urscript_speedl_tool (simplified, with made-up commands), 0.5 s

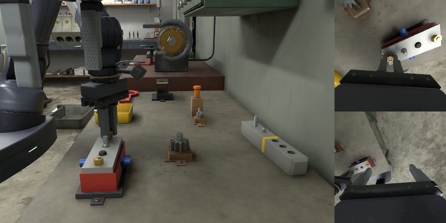R -114 40 316, 0 100 0, -26 0 -97, 110. L -140 231 615, 0 100 0, -47 0 -88, 16. Camera 313, 0 28 96, 100 1 0

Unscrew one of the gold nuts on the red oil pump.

right: speedl(in_tool([0.000, 0.000, 0.000, 0.00, 0.00, 0.00]), a=5)
right: rq_move(0)
left: speedl(in_tool([0.000, -0.001, 0.000, 0.00, 0.01, -2.17]), a=5)
left: rq_move(255)
